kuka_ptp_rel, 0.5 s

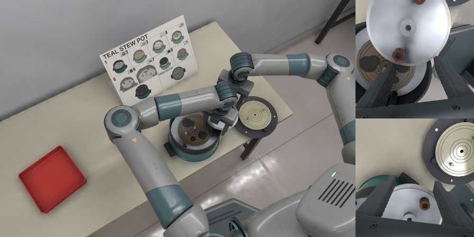R joints 78 28 -79 105 -100 98 126, 582 -102 168, 1 -1 -100, -77 -63 0, 73. L joints 89 18 -95 113 -92 87 -135, 493 6 167, -1 2 -100, -77 -63 0, 73. Torso joints 747. Base. Camera 121 308 1227, 40 -15 -91, -36 -93 0

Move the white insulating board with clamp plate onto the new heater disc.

R: PTP_REL {A1 -1.98, A2 13.40, A3 1.50, A4 3.47, A5 0.15, A6 -1.64, A7 -9.89}
R: GRIP(72.3)
L: PTP_REL {A1 -1.29, A2 -14.62, A3 0.25, A4 -13.02, A5 -0.29, A6 0.20, A7 1.65}
L: GRIP(72.4)
